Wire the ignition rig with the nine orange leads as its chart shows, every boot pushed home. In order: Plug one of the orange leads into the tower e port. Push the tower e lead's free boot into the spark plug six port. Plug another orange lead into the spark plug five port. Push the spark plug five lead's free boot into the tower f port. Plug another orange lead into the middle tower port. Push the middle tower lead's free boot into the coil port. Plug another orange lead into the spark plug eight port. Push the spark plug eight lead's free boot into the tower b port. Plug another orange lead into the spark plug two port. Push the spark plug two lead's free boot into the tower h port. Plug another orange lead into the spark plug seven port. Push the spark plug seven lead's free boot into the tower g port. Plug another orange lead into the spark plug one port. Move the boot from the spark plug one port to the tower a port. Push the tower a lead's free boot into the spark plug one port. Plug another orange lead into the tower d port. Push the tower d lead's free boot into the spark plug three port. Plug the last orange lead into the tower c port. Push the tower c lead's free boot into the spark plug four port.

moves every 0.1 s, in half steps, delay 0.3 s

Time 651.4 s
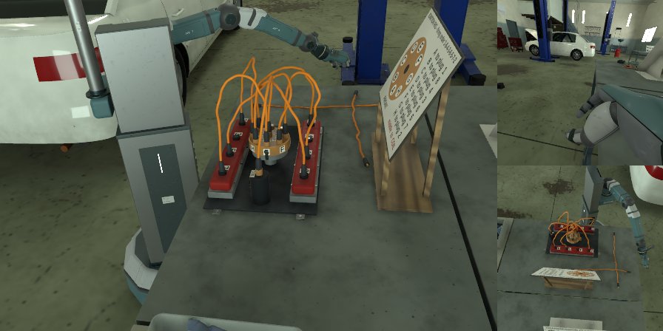C533 R594691726526580554593494465016t515525625i515568626m506543575e475615682

B442501488
B441501490
R499500501 B446501492
B455501493
B468501495
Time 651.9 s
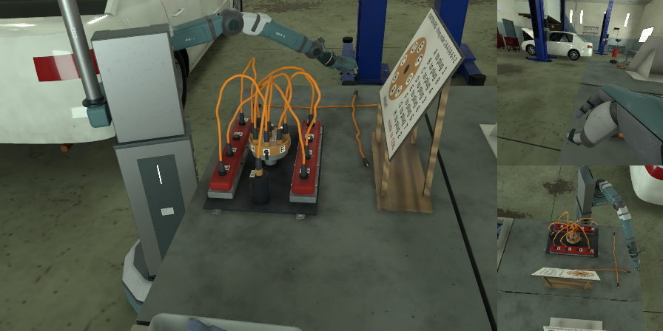C533 R598691700527580553593494463016t515525625i515568626m506543575e479615659

B484501499
hold
hold
hold
hold
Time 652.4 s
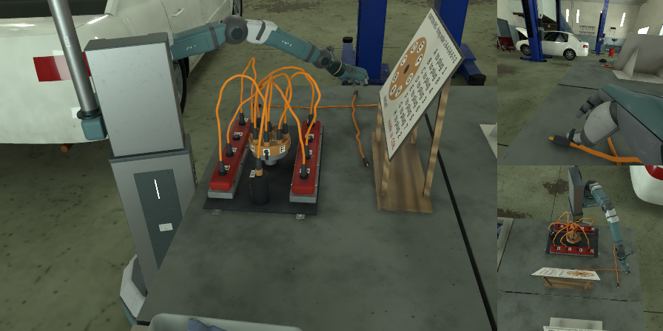C533 R602691675528580553592494461016t515525625i515568626m506543575e482615638

hold
hold
R498504509499498501500 B500500500
R497510516497496500500
R494522524496494502500
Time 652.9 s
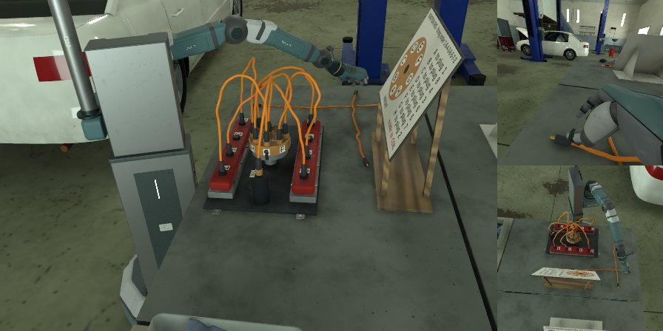C533 R602691677528580553592494462016t515525625i515568626m506543575e482615638

R494534527496492502500
R496540523
R498540514
R500530506500498500500
R500522503
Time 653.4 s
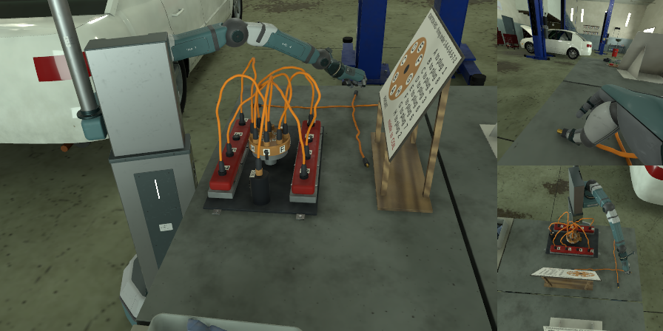C533 R601695681525582552594494465016t515525625i515568626m506543575e483619640

hold
hold
hold
hold
R500500500500500500500
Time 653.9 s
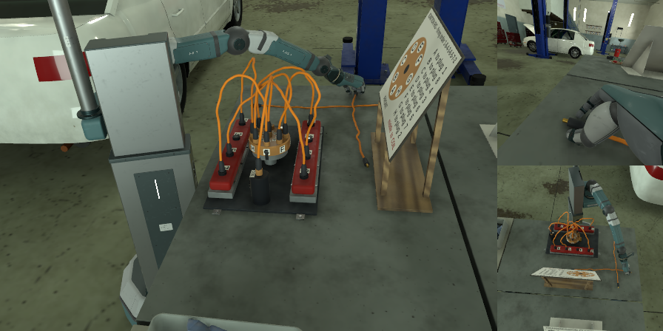C533 R601702683524582552594494467016t515525625i515568626m506543575e483626641

Rt500506500i500494500
hold
Rt500506500i500494500
Rt500505500i501494500
Rt500505500i501494500
Rt500505500i501494500
Rt500502499i500497499m500500499
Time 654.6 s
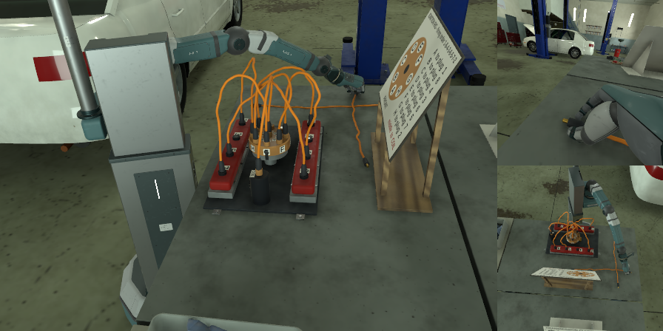C533 R601702683524582552594493467007t515531625i515562626m506543575e483626641

Rm500500498
Rm500500497
hold
hold
R500502500
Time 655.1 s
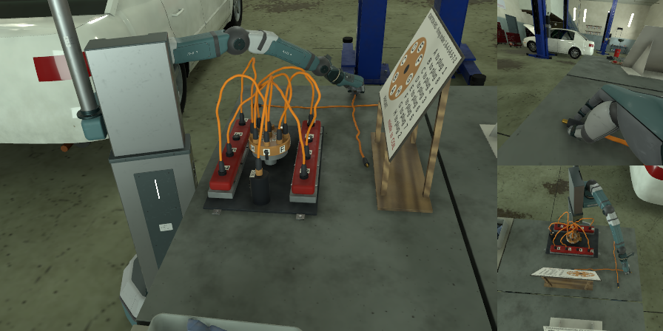C533 R601702683524582552594493467005t515532625i516560626m506544574e483626641

R500506500
R500508500
R500508500
hold
hold
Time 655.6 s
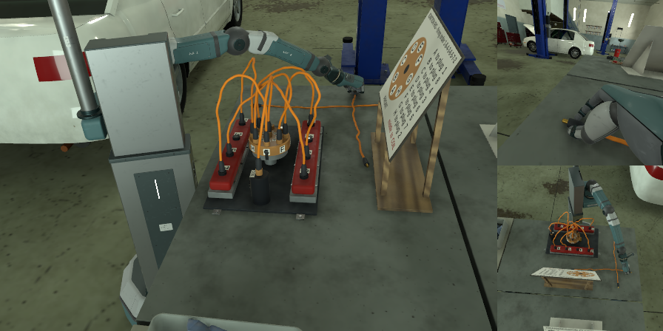C533 R601702683524582552594493467005t515532624i516560626m506544572e483626641

hold
Rt500505499i501495499
R500508500t501515496i503485495m500500498
Rt502526490i505475489m500500497
R500510500t503533485i506469483m500500497
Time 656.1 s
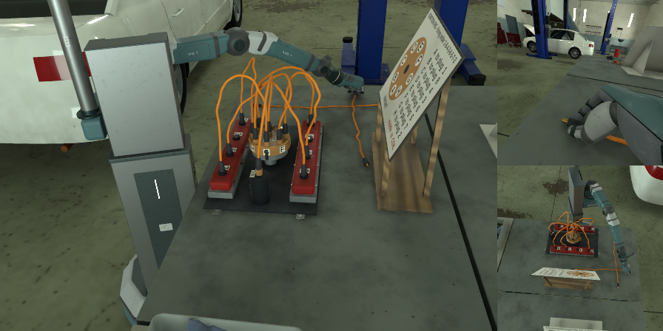C533 R601703683524582552594493467005t516532624i516560626m506544572e483627641

Rm500500497
Rt503533485i507469484m500500497
Ri506470484m500500497
Rm500500497
hold
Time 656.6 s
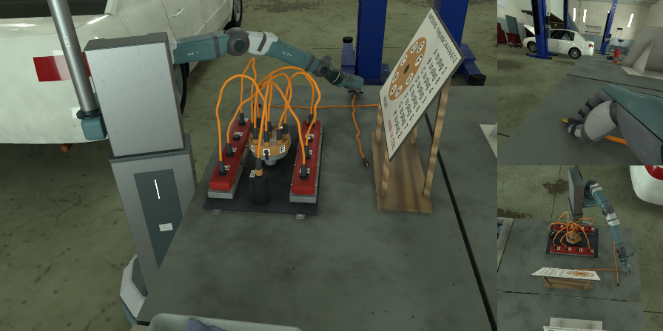C533 R601703683524582552594493467002t516534624i516558625m506544568e483627641

Rm500500497
hold
R500508500
R499500499m500501499
R496486496
R487464491
R478444486
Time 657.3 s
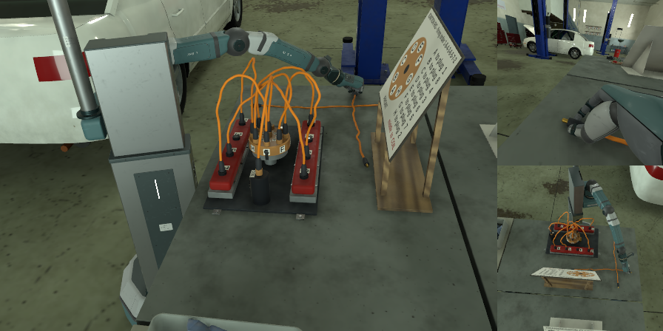C533 R601703683524582552594493467002t516534624i516558625m507544563e483626641

R466444478500502500500
R462452474
R465464476500502500500
R471478482
R482492490
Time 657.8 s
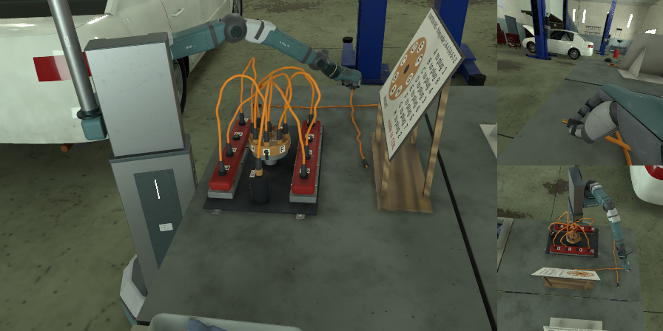C533 R597694680525582551594493466002t515534624i516557625m507545563e481612640

hold
R500500500
hold
hold
hold
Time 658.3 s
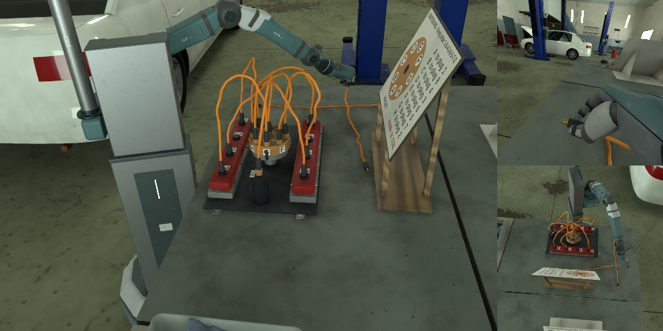C533 R591688676526582551593493465002t514534624i516557625m507545563e478601638

hold
hold
R501500499
Rt506533484i505471485
hold
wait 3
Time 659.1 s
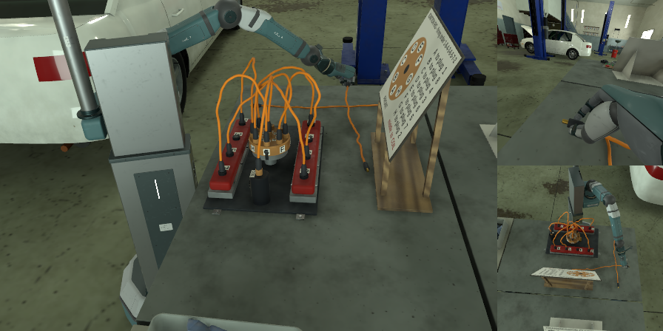C533 R591688676525582551593493465002t514534624i516558625m507545563e478601638

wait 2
B502500499
B508500498
B516500496
B525500493
B533500490
